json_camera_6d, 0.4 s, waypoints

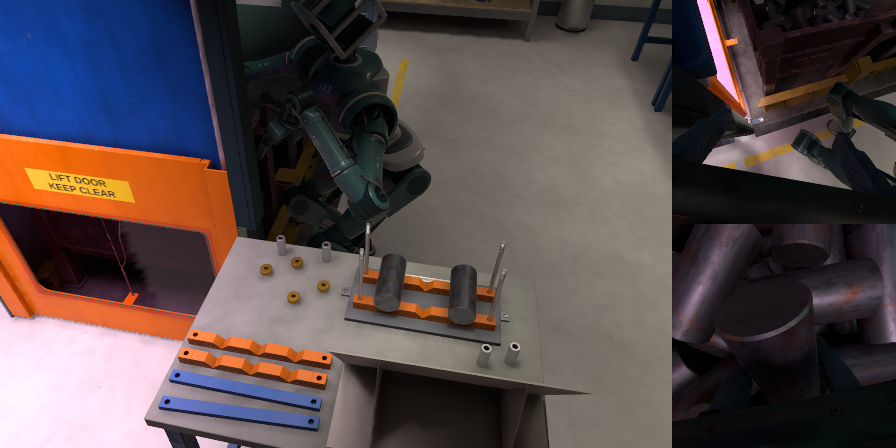R -621 -180 2104, -24 75 62, -1 -64 77, 61. L -167 -220 1468, -38 40 83, 66 -51 55, 110. Base. Camera 1725, -1 -74 -67
{"right": {"position": [-0.621, -0.180, 2.104], "rotation": [-0.971, -0.179, -0.159, -0.007, -0.642, 0.767], "gripper": 0.061}, "left": {"position": [-0.167, -0.220, 1.468], "rotation": [-0.641, -0.764, 0.071, 0.664, -0.506, 0.550], "gripper": 0.110}, "base": [0.000, 0.000, 0.000]}

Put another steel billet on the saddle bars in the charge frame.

{"right": {"position": [-0.635, -0.210, 2.071], "rotation": [-0.966, -0.196, -0.168, -0.006, -0.634, 0.773], "gripper": 0.051}, "left": {"position": [-0.165, -0.220, 1.468], "rotation": [-0.639, -0.766, 0.068, 0.664, -0.505, 0.551], "gripper": 0.110}, "base": [0.000, 0.000, 0.000]}
